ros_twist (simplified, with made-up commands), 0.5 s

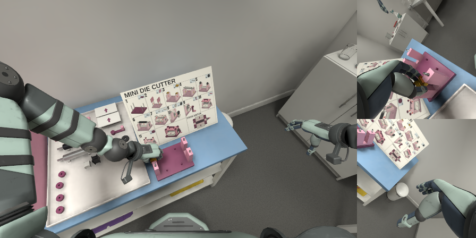R 389 -413 240, 2 -1 -100, 94 34 1, 81, tips 13 -10 103, 18 89 104, 4 90 105, -10 90 102. L 376 97 109, 9 5 -99, -36 93 1, 21, tips 12 -21 105, 17 -55 105, 3 -54 105, -11 -48 102. Base. Head 0 55. Camera 126 -3 742, 58 0 -82, -1 -100 0

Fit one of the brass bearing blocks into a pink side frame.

right_twist: {linear: {x: 0.000, y: 0.000, z: 0.000}, angular: {x: 0.00, y: 0.00, z: 0.00}}
right_gripper: {position: 0.081}
right_thumb: {thumb_x: 0.000, thumb_y: 0.000, thumb_z: 0.000}
right_index: {index_x: 0.000, index_y: 0.000, index_z: 0.000}
right_middle: {middle_x: 0.000, middle_y: 0.000, middle_z: 0.000}
right_ring: {ring_x: 0.000, ring_y: 0.000, ring_z: 0.000}
left_twist: {linear: {x: 0.002, y: 0.000, z: -0.004}, angular: {x: -0.04, y: 0.09, z: 0.00}}
left_gripper: {position: 0.006}
left_thumb: {thumb_x: -0.001, thumb_y: 0.001, thumb_z: 0.000}
left_index: {index_x: 0.000, index_y: -0.002, index_z: 0.001}
left_middle: {middle_x: 0.000, middle_y: -0.001, middle_z: 0.001}
left_ring: {ring_x: 0.000, ring_y: 0.000, ring_z: 0.000}
cmd_vel: {linear: {x: 0.000, y: 0.000}, angular: {z: 0.000}}
head: {pan: 0.00, tilt: 0.00}
